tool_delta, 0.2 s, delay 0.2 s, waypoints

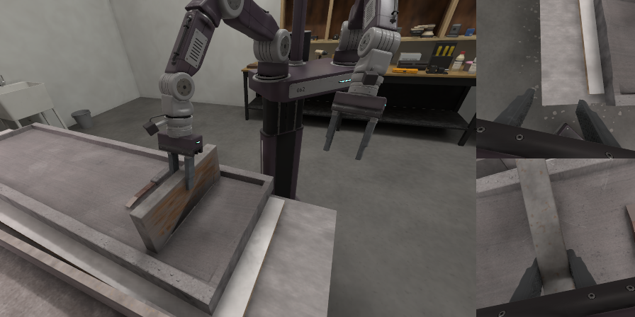R -183 385 466, -11 97 -21, -91 0 43, 38. L 258 316 483, -26 91 -33, -78 0 63, 70. Camera 540, -4 56 83, 100 7 0

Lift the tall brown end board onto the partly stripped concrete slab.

R499500500500500500528 L499499499500501499500
